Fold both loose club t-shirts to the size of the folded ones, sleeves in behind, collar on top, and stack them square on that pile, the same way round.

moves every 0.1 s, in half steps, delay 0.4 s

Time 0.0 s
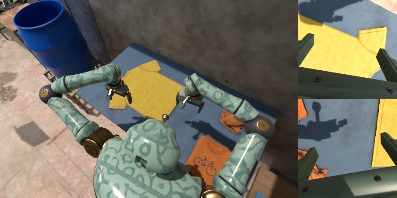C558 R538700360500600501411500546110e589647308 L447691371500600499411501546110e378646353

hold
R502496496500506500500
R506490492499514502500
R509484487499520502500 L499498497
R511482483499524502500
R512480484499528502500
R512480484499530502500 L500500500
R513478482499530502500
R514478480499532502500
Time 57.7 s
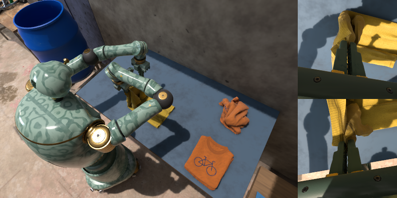C558 R449708396508599511580500440004e504659349 L471708425495600494579500439003e403663427

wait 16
R497498501 L497498501 B500498500
R495498502 L494498504 B500497500
R492500503 L492498503 B501496500
R489500504 L491500505 B501495500
R488500505 L489500508 B500494500
R488498505 L486498506 B500493500
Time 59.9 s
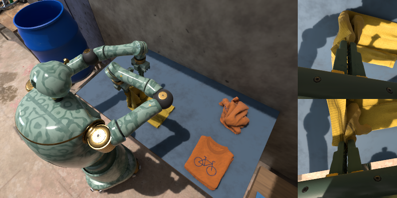C558 R449708396508599510580500440004e504659349 L471708425495600494579500439003e403663427

R486498506 L484498505 B501492500
R482498509 L485500508 B501491500
R481500511 L483500512 B501490500
R479498510 L479498510 B501489500
R479498510 L479498510 B501488500
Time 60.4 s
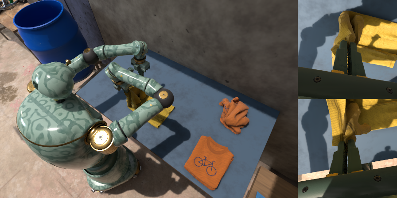C558 R449708396508599510580500439004e504659350 L471708425495600494579500439003e403663429

R479500512e483508521 L479498512 B501487500
R476500513 L476498513 B502486500
R474498512 L476498513 B502486500
R476498513 L475500514 B501486500
R473498514 L472498515 B501485500
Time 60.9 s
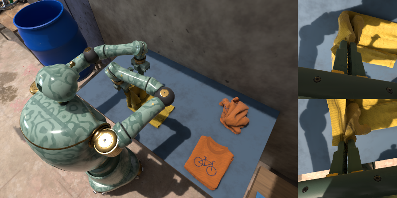C558 R449708396508599510580500439004e506659352 L471708425495600494579500439003e403664431

R471498515 L471498515 B502484500
R472500515 L472498515 B502484500
R472500515 L471500517 B502484500
R470498516 L470498516 B502483500
R470498516 L471498515 B501483500
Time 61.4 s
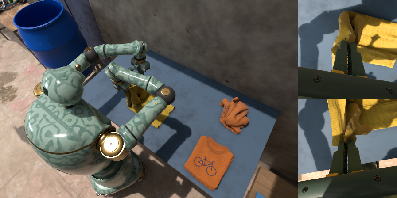C558 R449708396508599510580500440004e507660354 L471708425495600494579500439003e403664432

R471500515 L472500515 B501483500
R471500515 L470500516 B502483500
R470498516 L471498517 B502483500
R471498517 L471498517 B502483500
R471498515 L471498515 B502484500
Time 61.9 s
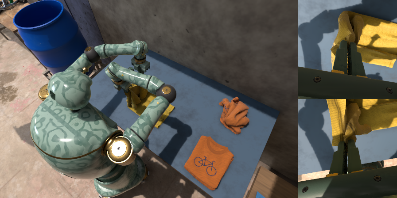C558 R449708396508599510580500440004e508659355 L471708425495600494579500439003e403664433

R471500515 L471498515 B501484500
R472500515 L472500515 B501484500
R473498514 L473500514 B502484500
R474498512 L475498514 B502485500
R476500513 L477498515 B501486500
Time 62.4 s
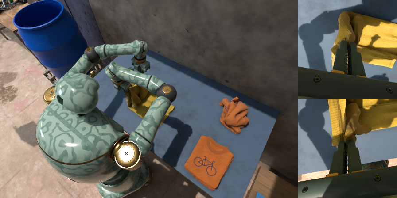C558 R449708396508599510580500440004e508659356 L472708425495600494579500439003e403665432

R476500513 L476498513 B501486500
R477498511 L477498511 B501487500
R479498512 L479500512 B501488500
R479500512 L479500512 B501489500
R479500510 L481498511 B501489500
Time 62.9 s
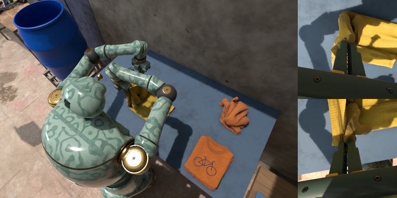C558 R449708396508599510580500439004e508659355 L472708425495600493579500439003e404665431

R483498507 L483498507 B501490500
R484498505 L486498506 B501491500
R486498506 L486500506 B501492500
R488500505 L488500507 B501493500
R491500505 L491498505 B501495500
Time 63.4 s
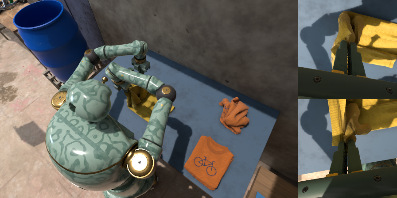C558 R449708395508599510580500439004e508658354 L472708425495600493579500439003e404665429

R492498503 L492498503 B500496500
R492498503 L492498503 B500496500
L495498502
hold
hold
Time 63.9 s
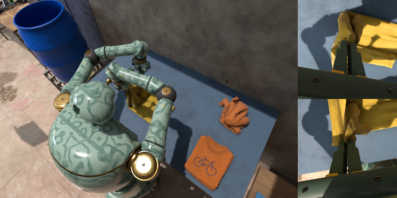C558 R450708395508599510580500439004e508658353 L472708424495600493579500439003e404665428

hold
R498498499
hold
hold
hold
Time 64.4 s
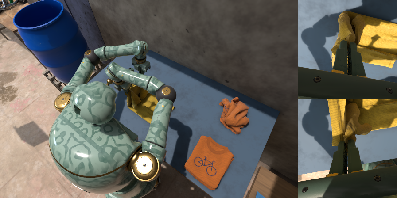C558 R450708395508599510580500440004e507658353 L472708425495600493579500439003e404665427

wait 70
R513498486 L513496486
R527496473 L528494476
R536496467 L537494469
R536500467500502500500 L538500468
R536514467 L537512469
R538526468 L538524468
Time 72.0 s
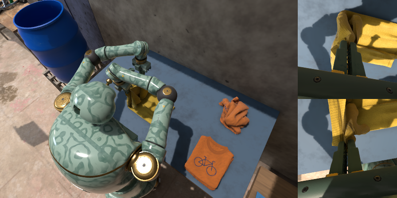C558 R451708394508599511580500440004e509658353 L474708423495600493579500439003e405665427

R541538467 L539538466
R539546466 L539548466
R539552466 L539552466
R539552466 L539552466
R539550466 L539550466
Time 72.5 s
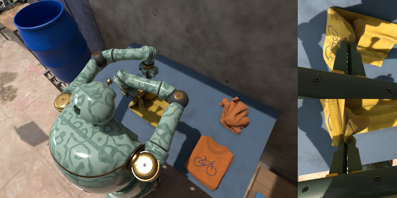C558 R461711385508599511579500439004e521660348 L484711414494600493579500439003e415666424

R536546467 L538548468
R536546468 L536546468
R536548468 L536546468499498497500
R536546468 L535546470
R535542470 L534542472500500500500
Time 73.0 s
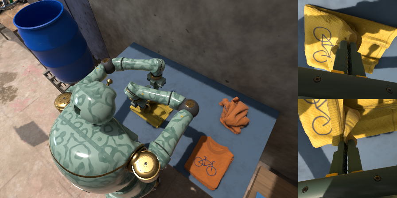C558 R472726376508599511579500439004e533669341 L495725405494600494579501439003e426675419

R532538471 L532538471
R530534475 L531534473
R528530476 L528530476
R524526478 L523526480
R513514486 L514514489
